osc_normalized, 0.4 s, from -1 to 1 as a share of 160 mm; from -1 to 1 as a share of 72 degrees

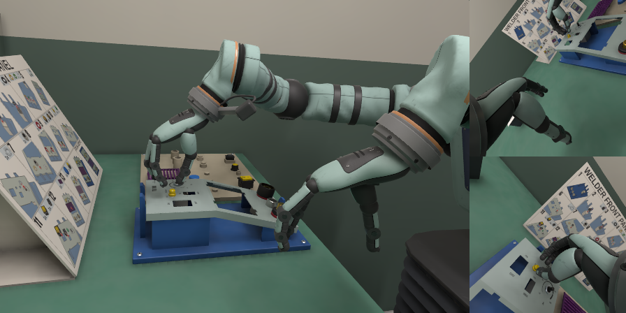R 679 -78 92, 1 0 -100, 99 11 1, 13, tips 13 26 104, 20 52 105, 5 53 106. L 503 133 103, 0 0 -100, -99 15 0, 81, tips 13 10 103, 17 -88 105, 3 -88 105. Base. Camera 661 447 294, -15 -94 -29, -99 13 7

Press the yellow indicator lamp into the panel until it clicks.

[0.002, 0.002, -0.042, 0.000, 0.000, 0.000, 0.92, 0.000, 0.026, 0.000, 0.001, -0.041, 0.001, 0.000, -0.041, -0.006, 0.000, 0.000, 0.000, 0.000, 0.000, 0.000, -1.00, 0.000, 0.000, 0.000, 0.000, 0.000, 0.000, 0.000, 0.000, 0.000, 0.000, 0.000, 0.000]
